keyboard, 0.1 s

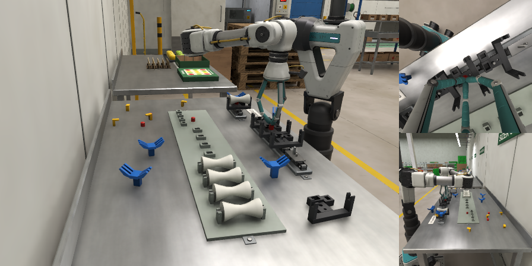R 255 362 1042, 0 100 0, -76 0 -65, 1, tips 0 -7 200, 6 4 199, -6 4 198. Base. Camera 438, 1 37 93, 100 -2 0

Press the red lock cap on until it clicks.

> a14 r11 w8 e4 z6 thumb 0 -4 0 index 4 2 0 middle -4 3 1
